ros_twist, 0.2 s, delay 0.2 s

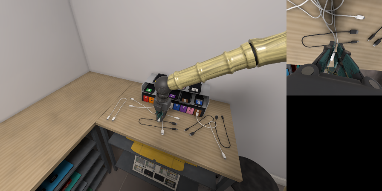R 646 -96 100, 8 -4 -100, -55 -83 -1, 11. Base. Head 1 38. Camera 137 1 649, 79 1 -61, 2 -100 0

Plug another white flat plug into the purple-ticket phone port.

twist: {linear: {x: 0.050, y: -0.051, z: 0.036}, angular: {x: -0.03, y: -0.01, z: -1.66}}
gripper: {position: 0.000}
cmd_vel: {linear: {x: 0.000, y: 0.000}, angular: {z: 0.00}}
head: {pan: 0.00, tilt: 0.00}
